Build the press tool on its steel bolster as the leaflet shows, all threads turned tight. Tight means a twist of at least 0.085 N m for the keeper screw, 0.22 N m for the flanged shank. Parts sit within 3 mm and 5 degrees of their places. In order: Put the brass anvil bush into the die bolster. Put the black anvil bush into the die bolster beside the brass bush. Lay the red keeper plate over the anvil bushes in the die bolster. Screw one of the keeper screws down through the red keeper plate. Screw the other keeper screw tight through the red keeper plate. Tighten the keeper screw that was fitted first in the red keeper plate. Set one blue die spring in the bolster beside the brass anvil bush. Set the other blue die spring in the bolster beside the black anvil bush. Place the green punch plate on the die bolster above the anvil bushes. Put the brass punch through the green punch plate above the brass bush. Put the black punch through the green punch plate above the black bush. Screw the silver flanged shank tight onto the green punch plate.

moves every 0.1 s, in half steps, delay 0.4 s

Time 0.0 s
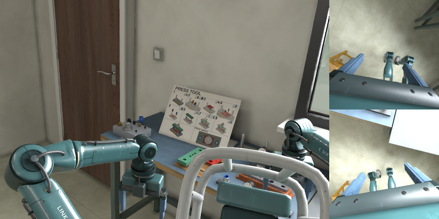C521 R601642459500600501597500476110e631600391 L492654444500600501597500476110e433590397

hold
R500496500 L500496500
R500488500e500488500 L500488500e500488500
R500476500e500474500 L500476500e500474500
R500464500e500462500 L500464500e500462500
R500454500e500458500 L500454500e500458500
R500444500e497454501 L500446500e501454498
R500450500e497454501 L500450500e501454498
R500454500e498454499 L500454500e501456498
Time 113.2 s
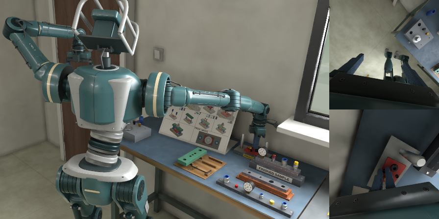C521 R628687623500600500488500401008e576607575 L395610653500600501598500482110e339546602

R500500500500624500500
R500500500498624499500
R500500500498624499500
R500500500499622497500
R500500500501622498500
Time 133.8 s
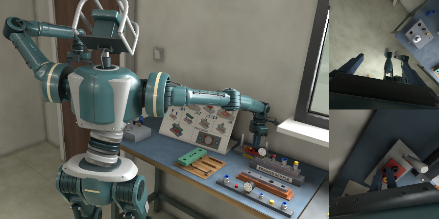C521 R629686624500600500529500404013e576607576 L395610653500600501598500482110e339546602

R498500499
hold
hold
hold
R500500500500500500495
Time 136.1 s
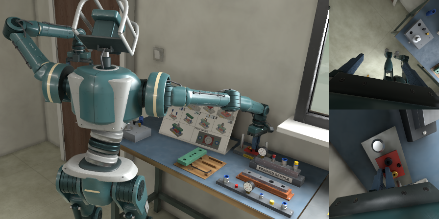C521 R628688624500600500416500446009e576607576 L395610653500600501598500482110e339546602

R498502499501622498500
R498502499498622499500
R498504499498622499500
R500506500500624500500
R500506500500624500500
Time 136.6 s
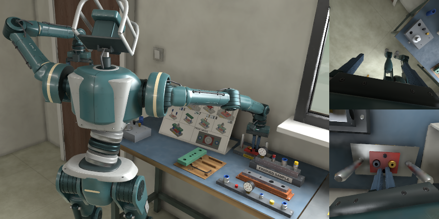C521 R628688624500600500414500551009e576607576 L395610653500600501598500482110e339546602

R500508500500622500500e498496508
R500506500498622499497
R500506500498622499504
R500506500500624500500
R500506500500624500500
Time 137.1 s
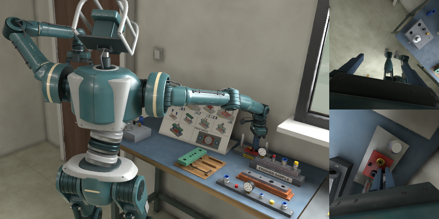C521 R628688623500600500507500600009e576606576 L395610653500600501598500482110e339546602

R500506500500622500500
R500506500500604500500
R499506502500574500500
R499504502500544500500
R499500502500522500500
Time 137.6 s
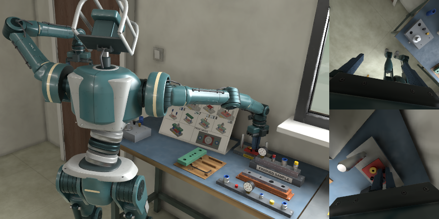C521 R628688623500600500592500539009e576605578 L395610653500600501598500482110e339545602

R499498502
hold
hold
R500498500500502500510
R500498500500502500505
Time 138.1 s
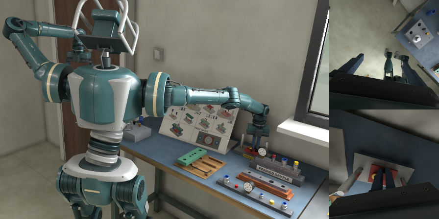C521 R628688623500600500598500480009e576605578 L395610653500600501598500482110e339546602

R500498500
hold
R501494498500486500500
R501488498500462500500
R500486500502434501500
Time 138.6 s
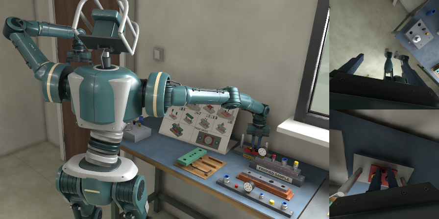C521 R628688623500600500598500479016e576605578 L395610653500600501598500482110e339545602

R499492502502406501500
R500498500500390500500
R499502497500384500500
R496502494500382500500e504494491
R494500490500382500500
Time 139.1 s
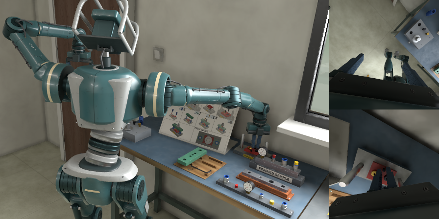C521 R628686623500600500600500504014e577604576 L395610653500600501598500482110e339545602

R493498492502382501500
R493500492501384503500
R492502489500384500500
R492500489500382500500
R492498489500382500500
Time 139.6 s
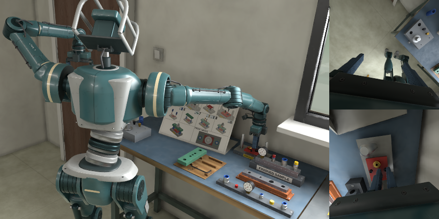C521 R627686623500600500547500588014e577603574 L395610653500600501598500482110e339545602

R492500489499384502500
R492502489501384503500
R493502492502382501500e504494486
R493500492502382501500e502492486
R491498491500384500500e503494484
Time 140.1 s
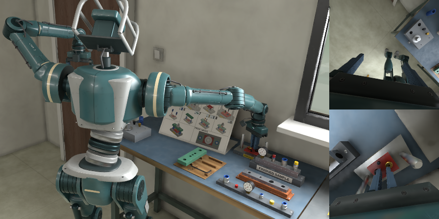C521 R625686620500600500446500584014e579602568 L395610653500600501598500482110e339545602

R492500489500384500500e503498484
R494500490500382500500
R494500490501382503500
R494500493501382503500
R496500494500384500500
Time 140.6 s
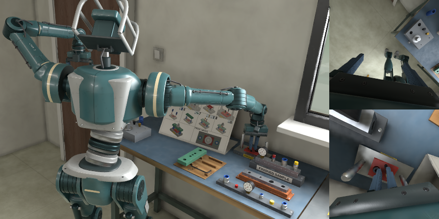C521 R623686618500600500400500495014e579601564 L395610653500600501598500482110e339546602

R496500498500384500500
R497504501500394500500
R500512500500414500500
R500514500500444500500
R500508500499474502500
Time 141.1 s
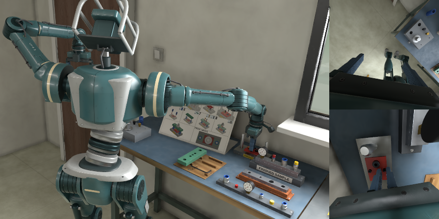C521 R622686615500600500456500410014e580601560 L395610653500600501598500482110e339545602

hold
hold
hold
R500500500500502500495
hold
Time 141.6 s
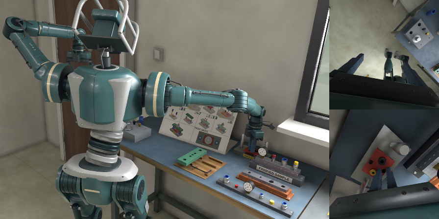C521 R621688615500600500519500402014e580603561 L395610653500600501598500482110e339545602

R500500500500500500497
hold
R500500500500500500497
hold
R500500500501524498500
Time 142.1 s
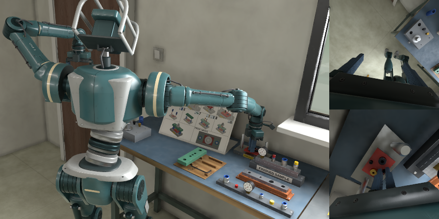C521 R621688616500600500519500402009e580603561 L395610653500600501598500482110e339545602

R500500500501568498500e502492501
R500500500500602500500
R500500500500614500500
R500500500500616500500
R501500498500616500500
R501500498498616499500
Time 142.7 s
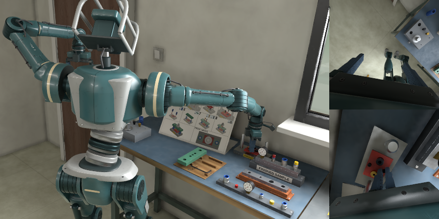C521 R621688616500600500488500401009e580602561 L395610653500600501598500482110e339545602

R501500498498616499497
R500500500498616499500
R500500500500614500500
R500500500500614500500e501494503
R500502500501616498500
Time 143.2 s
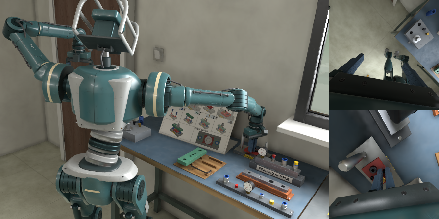C521 R621688616500600500408500461008e580602561 L395610653500600501598500482110e339545602

R500504500498616499500
R500504500498616499500
R500506500498616499500
R500508500500616500504
R500508500500616500500
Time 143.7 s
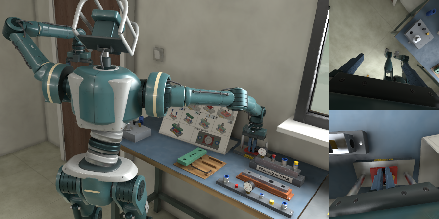C521 R621688616500600500419500559008e580601562 L395610653500600501598500482110e339546602

R500508500498616499500e499496506
R500506500498616499500e499494506
R500508500500616500500
R500506500500616500500
R500506500500616500500
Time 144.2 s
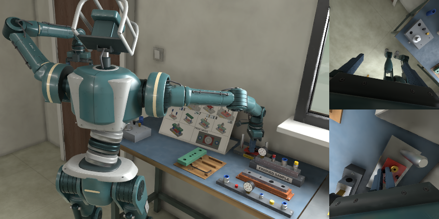C521 R621688616500600500510500599009e580602562 L395610653500600501598500482110e339546602

R500506500500600500500
R500506500500572500500
R500504500499542502500
R500500500499520502500
R500498500500508500500
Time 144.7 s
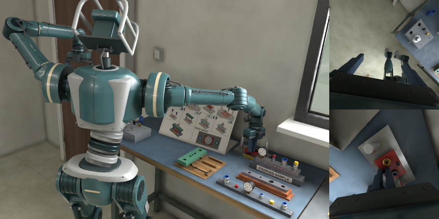C521 R621688616500600500591500542009e580601562 L395610653500600501598500482110e339546602

hold
hold
hold
hold
hold
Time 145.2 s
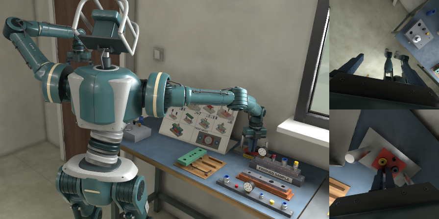C521 R621688616500600500599500515009e580601562 L395610653500600501598500482110e339546602

R500496500
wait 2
R501500498500536500500
R501504498500570500500e501496507
R500506500498570499500
R500504500498550499500
R500500500500530500500
R500498500500514500500
R500496500
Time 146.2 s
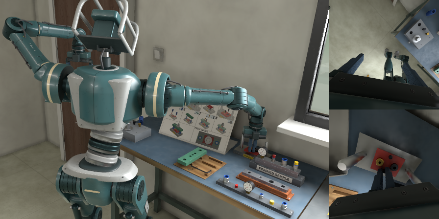C521 R621688615500600500599500485009e580600562 L395610653500600501598500482110e339546602

R500496500500502500500
hold
hold
hold
hold
R500494500
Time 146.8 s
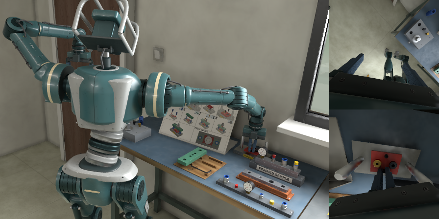C521 R621688615500600500594500466009e580600563 L395610653500600501598500482110e339546602

hold
hold
R500494500500500500510
R500494500500500500506
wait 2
R501496498
R501484498
R500480500
hold
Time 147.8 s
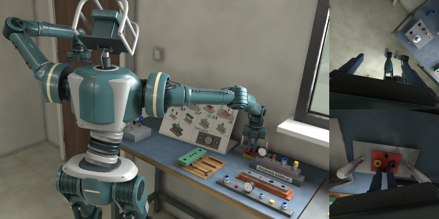C521 R621687616500600500594500466015e580600562 L395610653500600501598500482110e339546602

R500498500
hold
hold
hold
R500502500
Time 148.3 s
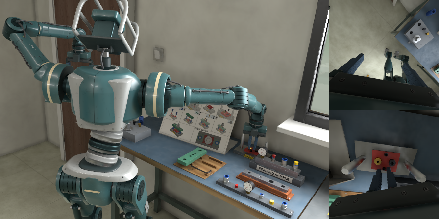C521 R621684615500600500594500466015e580599561 L395610653500600501598500482110e339546602

R500504500
hold
R500502500
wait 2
R493478497500492500530
R481456493497482501500
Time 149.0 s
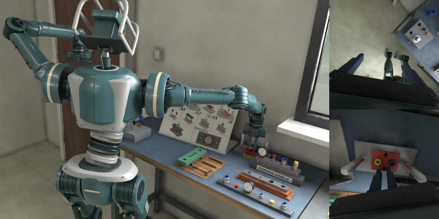C521 R621685615500600500594500466015e580599561 L395610653500600501598500482110e339546602

R453450482496474500500
R424460469495466502500
R404478459495460502500
R396492462495456502500
R391498477493452501500
R391500497493450501500
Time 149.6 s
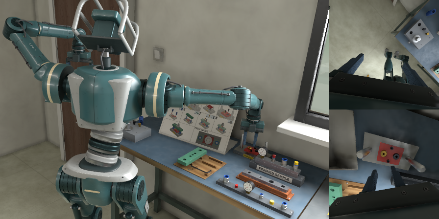C521 R614677613500600498598500480042e580598554 L395610653500600501598500482110e339546602

R395500525494450499500
R402500549492448498500
R410500564492446498500
R414500570492446498500e501478600 Le499500502
R417498573493446497500e496476607
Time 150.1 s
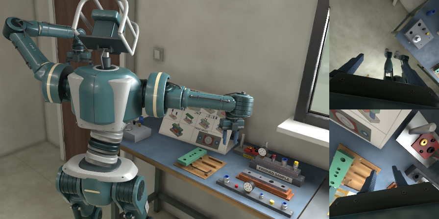C521 R587675608502600493598500522045e579599539 L395610653500600501598500482110e339546602

R418498574495444496500e486478609
R417500573495442496500
R418498574495442496500
R417498573495442496500
R418500576496442494500
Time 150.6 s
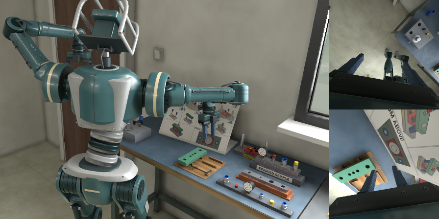C521 R564675625510599489576500565045e580595561 L395610653500600501598500482110e339546602

R418498576499444493500
R418498576499444493500e438488593
R417498578499442493500e436492585
R417498578501442494500e433496577
R415498577501444494500
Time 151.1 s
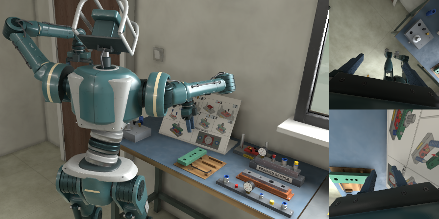C521 R542674645521598493532500595045e571592589 L395610653500600501598500482110e339546602

R417500578503444493500
R416498580503444493500
R414498579503446493500
R414498579504448495500
R414498579504450495500
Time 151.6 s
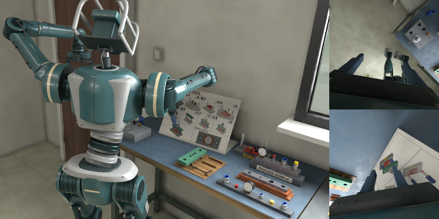C521 R520674665528596505480501598045e554591611 L395610653500600501598500482110e339546602

R414498579506452496500
R412500578506452496500
R412500578506454496500
R413500576506458496500
R424508568505464498500
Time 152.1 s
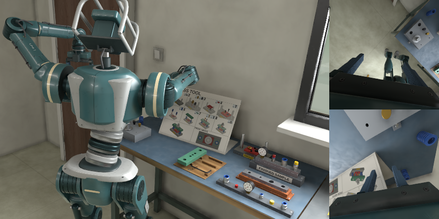C521 R497673686527594521437501578045e534594624 L395610653500600501598500482110e339546602

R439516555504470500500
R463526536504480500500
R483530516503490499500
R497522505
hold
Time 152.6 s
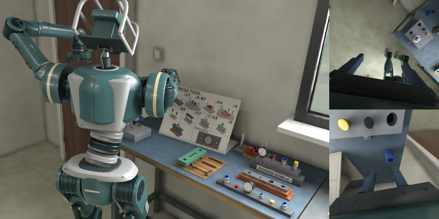C521 R475675705520592534413500549045e511601630 L395610653500600501598500482110e339546602

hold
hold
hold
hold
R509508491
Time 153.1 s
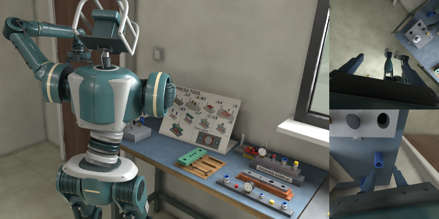C521 R472679708518591537410500543045e503606630 L395610653500600501598500482110e339546602

R516514481
R520516476
R518516480
R510524487
R504530495
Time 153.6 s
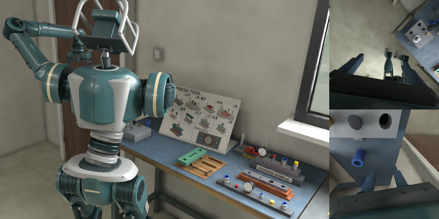C521 R473680707518591537410500543045e505606630 L395610653500600501598500482110e339546602

R501528498
R500520500
R500512500
R498508499
hold
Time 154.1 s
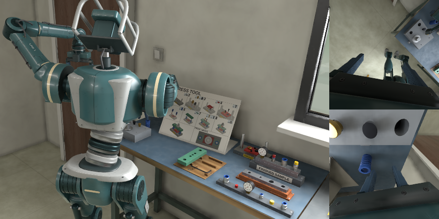C521 R476686704518591537410500543045e510607630 L395610653500600501598500482110e339546602

hold
hold
R500490500
R499478502e504482502
R500462504e508472502
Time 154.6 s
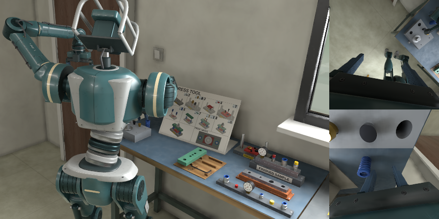C521 R476688704518591537410500543045e509609630 L395610653500600501598500482110e339546602

R504458497e514466502
R517464479
R531478462
R537492455
R531502462
R517504477
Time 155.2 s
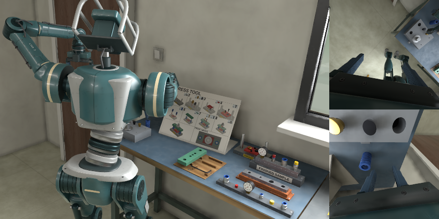C521 R476682704518591537410500543045e511604630 L395610653500600501598500482110e339546602

hold
R501500498
hold
hold
hold
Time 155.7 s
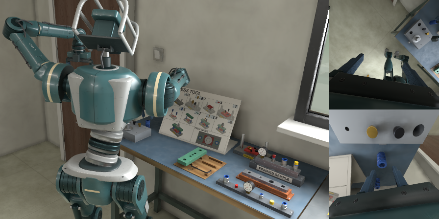C521 R483679695518591537410500543045e523598628 L395610653500600501598500482110e339546602

R500512500
R502524501
R502536501
R500540500
R498530499
R498516499
hold
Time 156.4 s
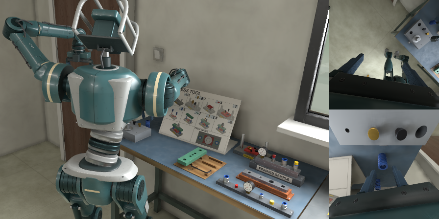C521 R483682694518591537410500543045e523600628 L395610653500600501598500482110e339546602

hold
hold
R500500500500500500460
R500500500500500500460
R500500500500500500461
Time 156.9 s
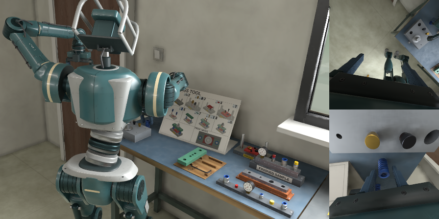C521 R483688694518591537410500543045e522604628 L395610653500600501598500482110e339546602

hold
R500500500
hold
R500488500
R500466500500498500500
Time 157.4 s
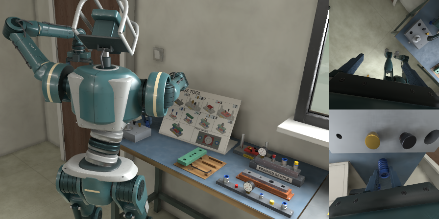C521 R483688694518591537410500543027e522604628 L395610653500600501598500482110e339546602

R510440494500496500500
R523422484500496500500
R544426468500494500500
R565448451500492500500
R582474439500492500500e591462452
R586492435498492499500e591470444
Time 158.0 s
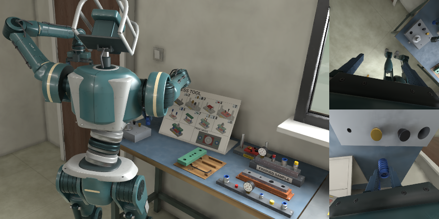C521 R485680693517591537409500542027e524600628 L395610653500600501598500482110e339546602

R587500433498492499500e587480437
R587500433498492499500e584486431
R587500433499492502500
R585500432499492502500
R585502432500490500500e577518404
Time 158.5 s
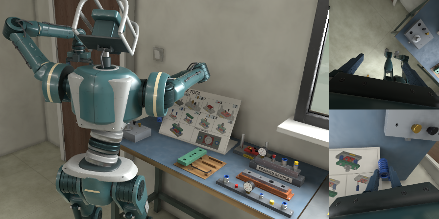C521 R503670679514591539406500535027e545588617 L395610653500600501598500482110e339546602

R586500435500490500500e569522396
R587500433498490499500e563524386
R586498435498490499500e553526379
R586500435500492500500
R587502433500492500500
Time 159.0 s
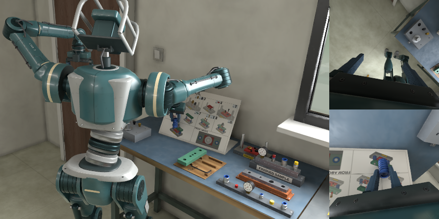C521 R526670661511591540404500527027e567588596 L395610653500600501598500482110e339546602

R587500433500490500500
R585500432500490500500
R584500434500490500500
R586498435500490500500
R588498436500490500500
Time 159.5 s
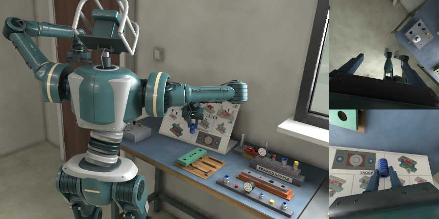C521 R549670644507591540402500519027e580594564 L395610653500600501598500482110e339546602

R586500435501490498500e475524413
R588498440499490497500e475524426
R593490449498490499500e479518446
R596478470500492500500e490512480
R597466502500492500500
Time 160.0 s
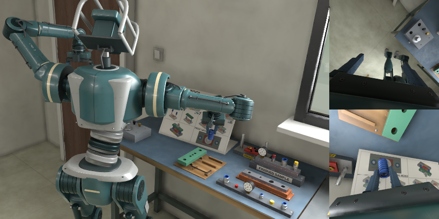C521 R571670626503591541400499510027e578601534 L395610653500600501598500482110e339546602

R589456531501492498500
R580452551499492497500
R570456558499492497500
R562466556500494500500
R546490539500496500500
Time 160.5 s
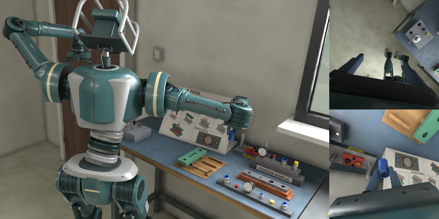C521 R596665619500591541400499502027e574604524 L395610653500600501598500482110e339545602

R524516520
R508526506501500498500
hold
hold
hold
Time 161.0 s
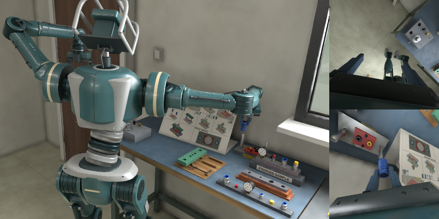C521 R611658631498592540400499496027e580598542 L395610653500600501598500482110e339545602

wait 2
R502504496
R503508495
R502514496
R501520498
R500530500
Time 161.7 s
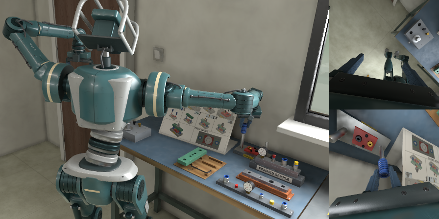C521 R612660632499591541400500497027e580598543 L395610653500600501598500482110e339545602

R498540499
R500554500
R500564500
R500562500
R500554500
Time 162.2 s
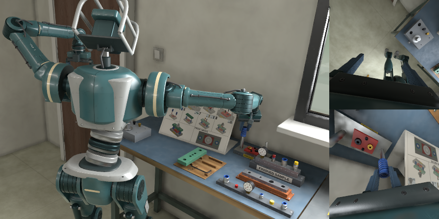C521 R612666631499591541400500497027e580598544 L395610653500600501598500482110e339545602

R500538500
R498524499
hold
R500502500
hold
